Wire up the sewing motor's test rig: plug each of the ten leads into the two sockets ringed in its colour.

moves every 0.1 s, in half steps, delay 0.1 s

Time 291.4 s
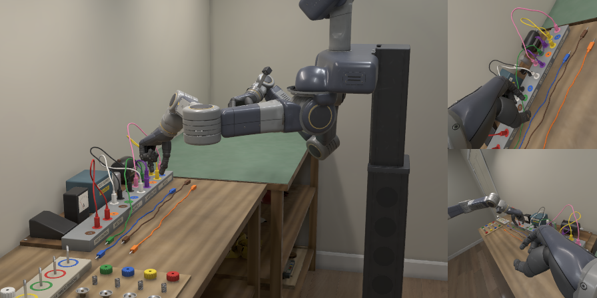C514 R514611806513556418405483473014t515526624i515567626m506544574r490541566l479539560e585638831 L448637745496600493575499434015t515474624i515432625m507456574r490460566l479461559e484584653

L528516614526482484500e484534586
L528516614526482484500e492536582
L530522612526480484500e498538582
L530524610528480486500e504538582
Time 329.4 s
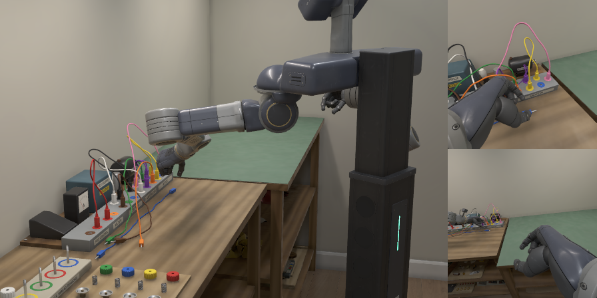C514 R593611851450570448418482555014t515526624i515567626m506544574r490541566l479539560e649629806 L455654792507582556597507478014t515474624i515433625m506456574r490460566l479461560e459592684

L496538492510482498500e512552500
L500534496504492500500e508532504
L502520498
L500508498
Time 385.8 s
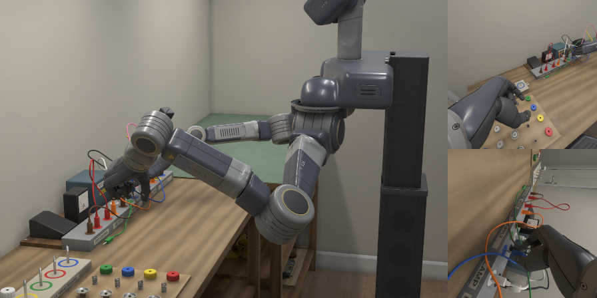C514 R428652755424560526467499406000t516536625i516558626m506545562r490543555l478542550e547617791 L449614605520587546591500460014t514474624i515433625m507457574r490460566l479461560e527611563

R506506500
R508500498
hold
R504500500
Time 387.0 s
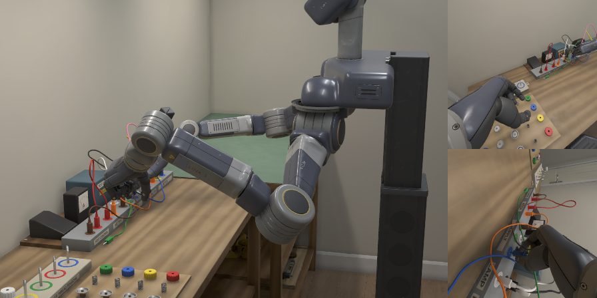C514 R429655756438575523467502406000t516537624i516558626m506545563r490543556l478542551e541611790 L449614605520587546592500460014t514474624i515433625m507457574r490460566l479461560e527610563

R506514510t504535482i507465480r500500499
R508520512t506539479i509461477
R506522514t508542475i510458472
R506528518t509545471i511454468
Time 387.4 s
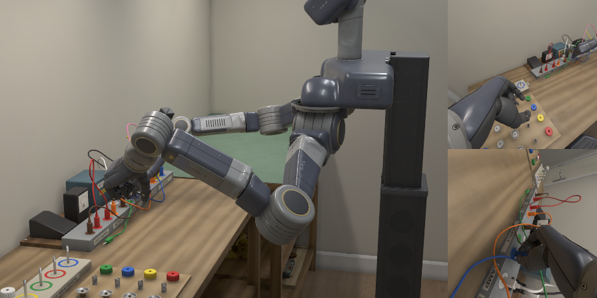C514 R429657756446581521467503406000t513538624i516558626m506545563r490543556l478542551e538609789 L449614605520587546591500460014t514474624i515433625m507457574r490460566l479461560e527610563

R506530518
R506524514t510541473
Ri512448467
hold
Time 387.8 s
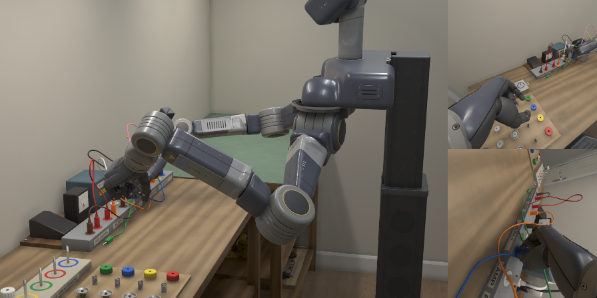C514 R430659757446581521467502406000t511545621i515565627m506545563r490543556l478542551e539611788 L449614605520587546591500460014t514474624i515433625m507457574r490460566l479461560e527610564

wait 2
Rt510532479i511450471r500500501
R502516506t507514493i506467487m500499505r500499502l500499501
R502512500502500498500t505491502i502491497m500499509r500499505l501498506e494494500
R500506496t505487503i501497499m500499506r500498505l500498505
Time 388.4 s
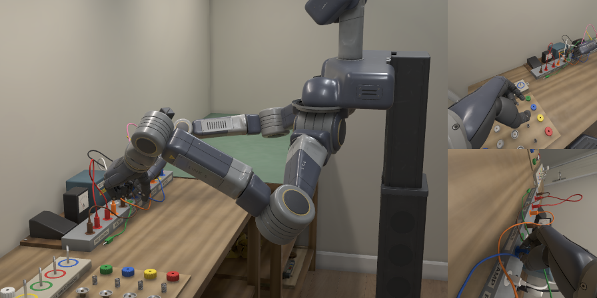C514 R430659757446581521467502406000t511545621i515565626m506544564r490543557l478541551e539611788 L449614605520587546591500460014t514474624i515433625m507457574r490460566l479461560e527610564

R502500496500500500500t505483502i500503499m500500503
R504486494t502485502m500500502r500500502l500500502
R512472492t501488501i499504500r500500502
R520460490t500498500i500501500m500500504r500499504l501500503
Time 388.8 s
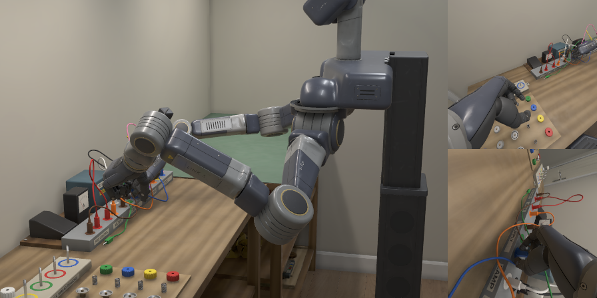C514 R430658756446582521467502406012t516528624i515565625m507543571r490541562l478539557e538610789 L448614606520587546591500460014t514474624i515433625m507457574r490460566l479461560e527611563

R524446484t500512498i501493498m500500502r500499503l501500502
R524436474t499506500i500497500m500500502r500499502e506462518
R510436452498498498500t499505500i500498500l500500501e486456506
R496444426498496496500t499502501i499499501e462460488
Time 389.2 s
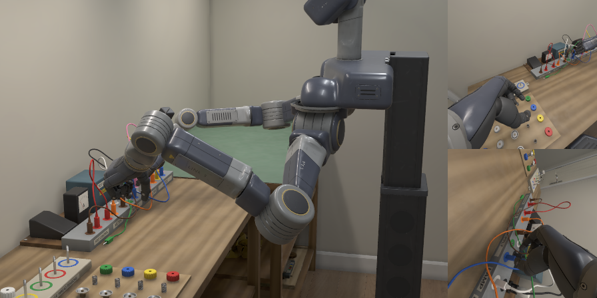C514 R434647752446581521467502406007t516531624i516562624m507543574r490540565l479539559e541604793 L449614605520587546591500460014t514474624i515433625m507457574r490460566l479461560e527611563

R482462398498496496500t500503500e442470468
R474480384498496496500t500504500i500497500e432474454
R472496378498496496500t500504499i500497499e432482444
R474506378498496498500t502517494i503484494m500500498r500500498l500500498e432492434
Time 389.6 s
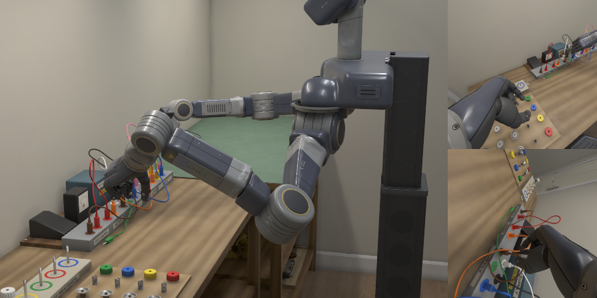C514 R431639731448583518470502405004t515533624i515561625m507543574r490540566l479539560e529596787 L449614605520587546591500460014t514474624i515433625m507457574r490460566l479461560e527610563

R474518380496496498500t500503499i500497499m499500500r499500500l500500499e436502426
R474530384496496498500t501513495i502488496m500500498r500500499l500500498e440508418
R476544390498496498500t501514494i502487494m500500497r500500497l501500497e450520414
R480554400498496498500t504525487i505477487e458526412
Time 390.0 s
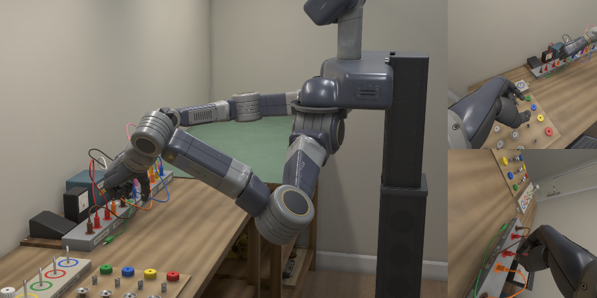C514 R425642707449585515472501404000t516541622i517554623m506543574r490540565l479539559e515595771 L449614605520587546591500460014t514474624i515433625m507457574r490460566l479461560e527611563

R484560422498496498500t500493502i499507502m500500502r500500502l500500502e472530424
R490556448498496498500t500495502i499505502m500500501r500500502l500500502e484530440
R496538474t500491502i499507503m500500503r500500503l500500503
R500516492t500501500i500501500m500500501
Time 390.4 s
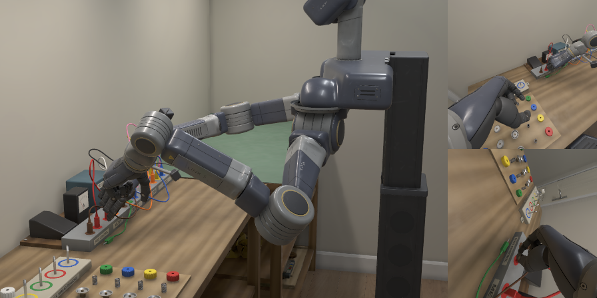C514 R420656686452587513475500403000t515540623i516556624m506543573r490540565l479539558e508601754 L449614605520587546591500460014t514474624i515433625m507457574r490460566l479461560e527611563

Rt501512496i502490496m500500498r500501498l500500499
Rt502521492i503482492r500500497l501500497
Rt502519492i503484492m500500497
Rt501509496i501493497m500500497r500500497l501501497
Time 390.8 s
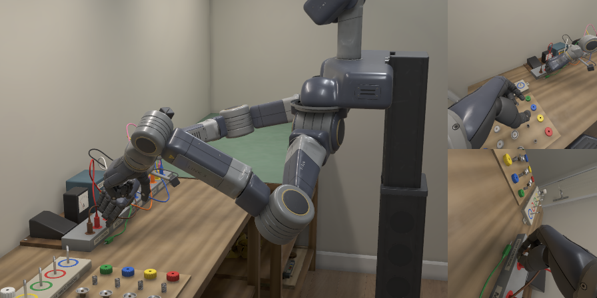C514 R420658684451587512476500403000t516543622i517553623m507544572r490540563l479539558e508602752 L449614605520587546591500460014t514474624i515433625m507457574r490460566l479461560e527610563

Rt500499500i500501501m500500497r500500497
Rt500494501i499506502m500500497l500500498
Rm500500497r500501497l500500498
Rt501500500i500501500r499501499l500501499
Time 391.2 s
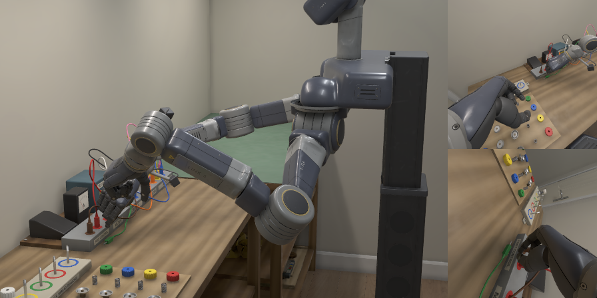C514 R420658684451586512476500403000t515540622i517557624m507544568r491540560l479540554e508602752 L449614605520587546591500460014t514474624i515433625m507457574r490460566l479461560e527610563

R504500500t501510496i501491496r499502499
R502504500t502521491i503480490
R502508500t503525487i505477487m500501498r500501499l500500499
R500516502t502516493i503485493m500500497r500501497l500500498
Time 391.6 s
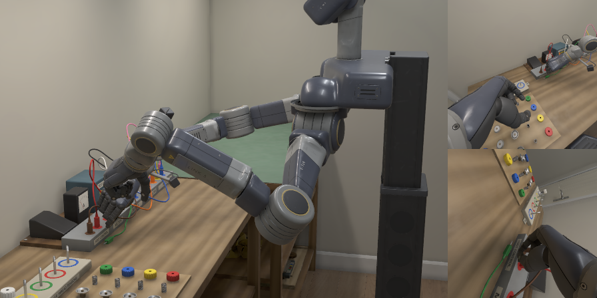C514 R420659684451586512476500403000t515544621i517554622m507544566r490542559l479541554e508602752 L449614605520587546591500460014t514474624i515433625m507457574r490460566l479461560e527610563

R498526502t501507497i501494498m500500497
R498528502t501498500i500502501m500500497l500501498
R498526502t500492502i499507503m500501498r500501498l500501498
R500522502m500501501r500501500l501500500
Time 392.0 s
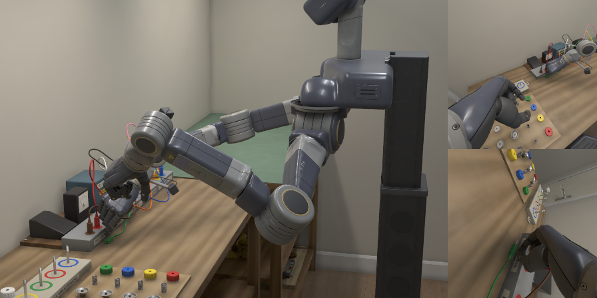C514 R419664684451587512476500403000t515544621i517555623m507544563r490542556l478541551e509606750 L449614605520587546591500460014t514474624i515433625m507457574r490460566l479461560e527610563

R504518502t501500500i500500499m500500504r500499503l501499502
R510516500t502515494i503488494l501499503
R516516500t504526488i505478488m500500502r500499501l500500501
R522514498t505533480i507469480m500500499r500501499
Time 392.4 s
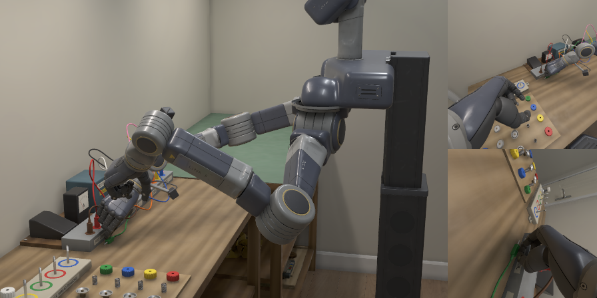C514 R418666684450586512475499403000t516543621i517556623m507544565r490542558l479541553e509608749 L449613605520587546591500460014t514474624i515433625m507457574r490460566l479461560e527610563

R526514498t505532479i508468478m500500498l500501499
R528512498t505532479i508467478r500501498l500500499
R526510498t506530481i508468480m500500498l500500499e500492510
R518498498t506528483i507470482l500500499e498488506
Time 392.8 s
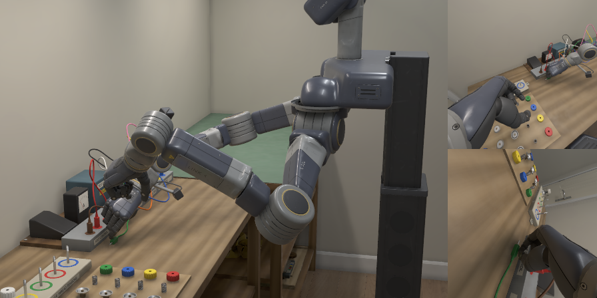C514 R422666683450586512475499403000t514547619i517554622m507545564r490543557l478541552e510608752 L449614605520587546591500460014t514474624i515433625m507457574r490460566l479461560e527610563

R508486500t506525486i506472485
R502480500t505521489i505474487
R502480502t501486505i499505503m499499512r500497510l501497508
R504486502500502498500i499506503
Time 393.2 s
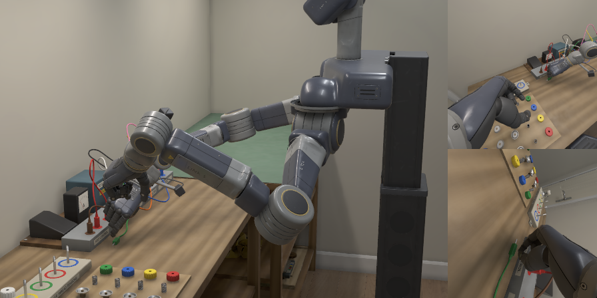C514 R423664683451586512476500403000t515546620i517555623m507544563r490543556l478541551e509605753 L449614605520587546591500460014t514474624i515433625m507457574r490460566l479461560e527610563

R504490502498504496500t500484503i499510502
R502488500496514490500t500488501i499510501m500500502r500500502
R500486500494524484500t500496500i500504500
R500482500490532476500t500495500i499506500
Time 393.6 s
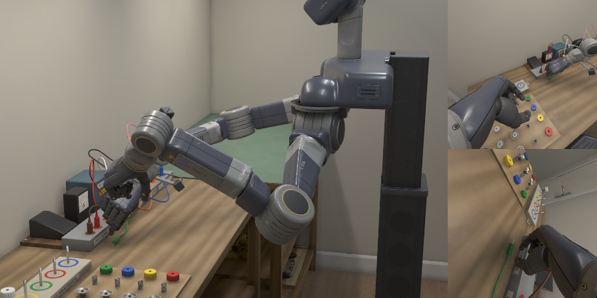C514 R423662683456589513471500404008t515531624i516563626m506543574r490540566l479539559e509603753 L449614605520587546591500460014t514474624i515433625m507457574r490460566l479461560e527610563

R500478504488538472500
R502478504484542472500
R502482504482542472500e492480484
R504484504478542474500
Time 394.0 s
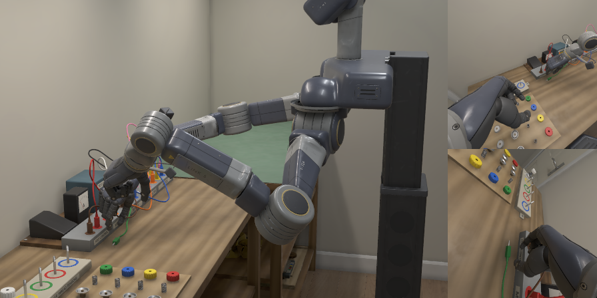C514 R424658684481597513442500419015t515526624i515569626m506543574r490540566l479539559e507599749 L449614605520587546591500460014t514474624i515433625m507457574r490460566l479461560e527610563

R504486506476542476500
R506488508476542478500
R508492508474542480500
R508494508472542482500
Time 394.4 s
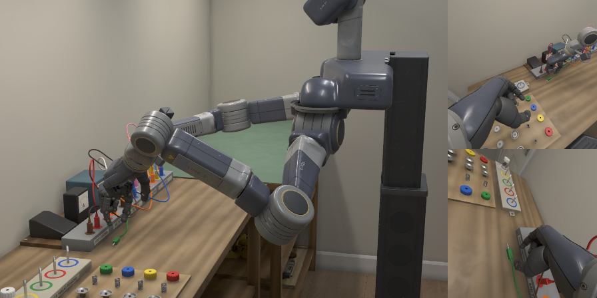C514 R425655684502600498419500441015t515526624i515569626m506543574r490540566l479539559e506597749 L449614605520587546591500460014t514474624i515433625m507457574r490460566l479461560e527611563

R508496508470544484500e508506522
R508498508468544488500e512508530
R508500508468542490500e514516530
R510502508468542492500e516516532
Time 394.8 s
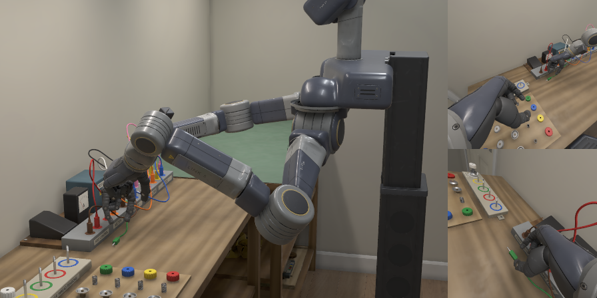C514 R427655685508596473404500471015t515526624i515569626m506543574r490540566l479539559e508599755 L449614605520587546591500460014t514474624i515433625m507457574r490460566l479461560e527610563

R510504508466542494500
R510508508466542498500
R510512506468542500500
R510516504470538502500
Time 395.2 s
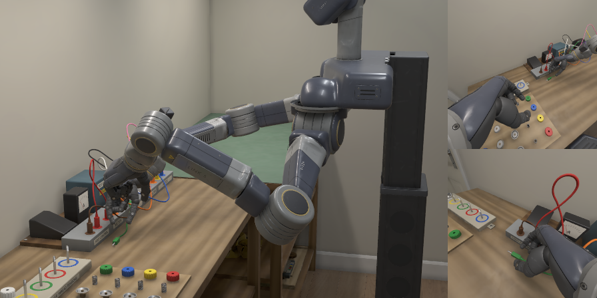C514 R428656685498586449400499503015t515526624i515569626m506543574r490540566l479539559e513603763 L449614605520587546591500460014t514474624i515433625m507457574r490460566l479461560e527611563

R508522504474532504500
R506524502482522502500
R504524502490512502500
R504518502
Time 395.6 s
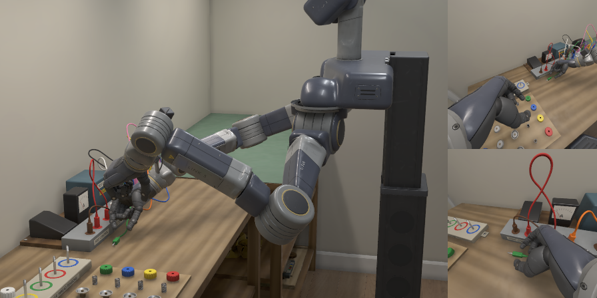C514 R428661685485576437403500523015t515526624i515569626m506543574r490540566l479539559e518613766 L449614605520587546591500460014t514474624i515433625m507457574r490460566l479461560e527611563

R502508502
hold
hold
hold
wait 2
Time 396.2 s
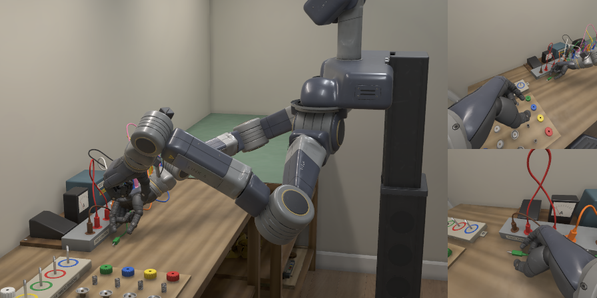C514 R428663685484576437403500524015t515526624i515569626m506543574r490540566l479539559e519616765 L449614605520587546591500460014t514474624i515433625m507457574r490460566l479461560e527611563

R502500500502500500500t500501500i500499500
R498502498506502502500t500503500i500497500
R492508494512504504500t501507499i501493499e486498478
R490514490518506506500t500502500i500497500m500501500e482498470
R492518492514504504500t500504499i500495499
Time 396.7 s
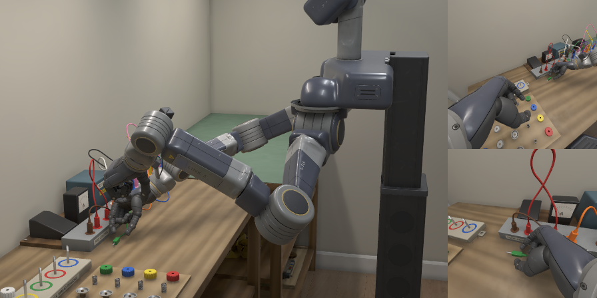C514 R427663685483578439403498525012t515528624i515567626m506543574r490540566l479539559e518616763 L449614605520587546591500460014t514474624i515433625m507457574r490460566l479461560e527611563

R498520496506502502500t501512497i502488496m500500498r500501498l500501498
R502514502t500501500i500497500m500500501r500501500l500501500
R502504500t501506498i501494498m500500498r500500499l500501499
R502502502t499493502i498507502m500500501r500500502l500500502
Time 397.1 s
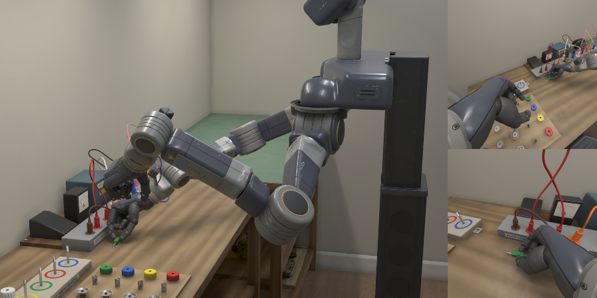C514 R425668683479582446404493527001t516535623i516559624m506543573r490541565l479539558e517617759 L449614605520587546591500460014t514474624i515433625m507457574r490460566l479461560e527611563

Rt499493502i498508502m500500501
Rt499492502i498508502
R504500500t498500501i500497500
Rt499504501i501492500
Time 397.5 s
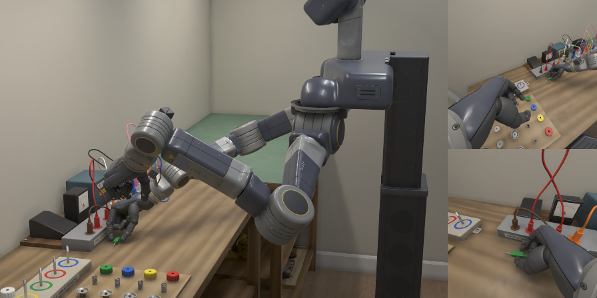C514 R425668684479582446404493527008t516532624i515566626m506543574r490540566l478539560e517617759 L449614605520587546591500460014t514474624i515433625m507457574r490460566l479461560e527611563

Rt499504500
Rt499506500i501493500
Rt499506499i501493499
Rt499506498i501492497r500500499
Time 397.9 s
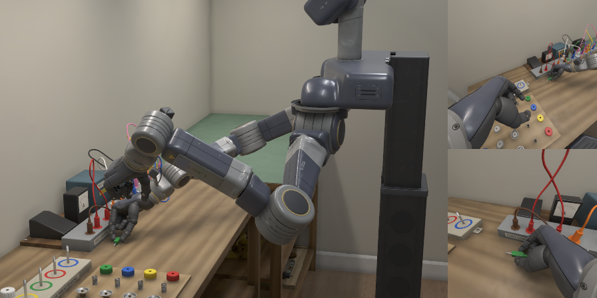C514 R426668683479582446404494527002t516534625i515559627m506544574r490541566l478539560e517617759 L449614605520587546591500460014t514474624i515433625m507457574r490460566l479461560e527611563

Rt500517493i503482492m500500497r500500497l501500498
Rt502527488i506473487
Rt503530486i506471485m500500497r500500497l501500497
Rm500500497r500500497
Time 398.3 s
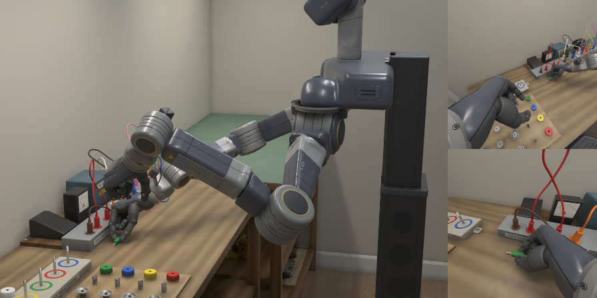C514 R425668683479582446404494527000t516535624i516556626m506544572r490541564l479539558e517617759 L449614605520587546591500460014t514474624i515433625m507457574r490460566l479461560e527611563

Rt502529487m500500497l501500497
Rt502528487m500500497r500500497
Rt501526489i505473487m500500497l500500498
Rt502528487i506471485m500500497r499500497l500500498
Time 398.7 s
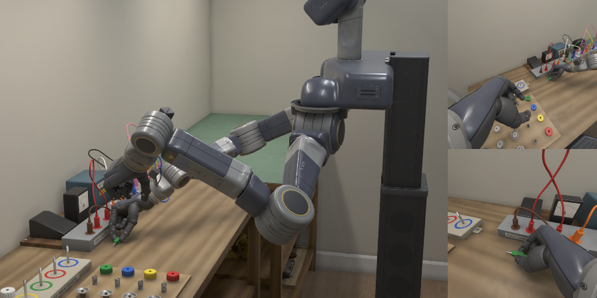C514 R425668683479582446404494527000t517536624i516556626m506544569r491540561l480539555e517617759 L449614605520587546591500460014t514474624i515433625m507457574r490460566l479461560e527611563

Rm500500497l500500498
Rm500500497r500501497l500501498
Rm500500497r500501498l500501498
hold
